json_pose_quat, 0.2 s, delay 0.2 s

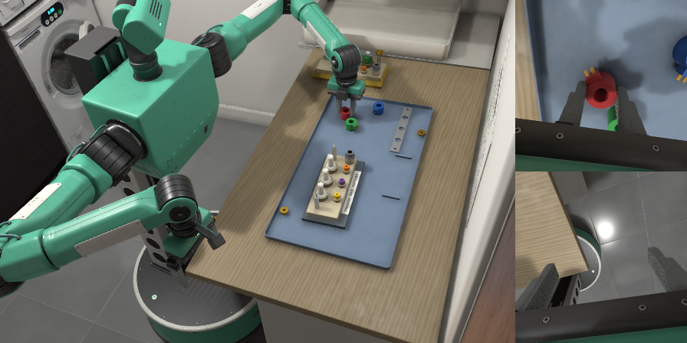R 440 -371 246, 0 0 -100, 0 -100 0, 110. L 440 439 34, 0 0 -100, 100 5 0, 35. Base. Camera 956 -796 1161, -42 56 -72, 86 49 -12
{"right": {"position": [0.440, -0.371, 0.246], "rotation": [0.000, -1.000, 0.000, 0.001], "gripper": 0.110}, "left": {"position": [0.440, 0.439, 0.034], "rotation": [0.001, 0.690, 0.724, 0.000], "gripper": 0.035}, "base": [0.000, 0.000, 0.000]}

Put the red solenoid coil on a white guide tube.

{"right": {"rotation": [0.000, -1.000, 0.000, 0.000]}, "left": {"position": [0.442, 0.432, 0.065], "gripper": 0.025}}
